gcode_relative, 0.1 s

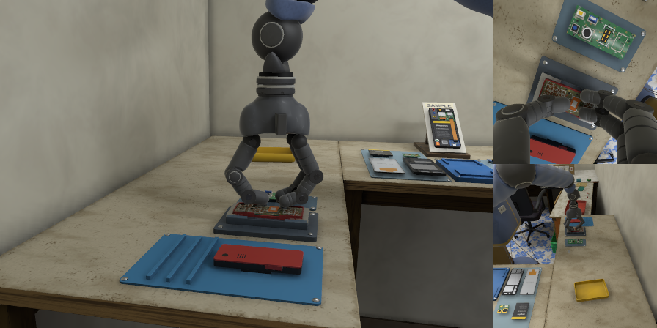R 672 -83 36, 0 0 -100, -93 -37 0, 13, tips 0 -19 159, 15 18 160, -15 17 160. Camera 573 552 251, 22 -95 -23, -97 -22 1

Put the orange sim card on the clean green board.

G91 G1 X0.1 Y0.2 Z-1.7 A0.0 B0.0 C0.0 S12.8
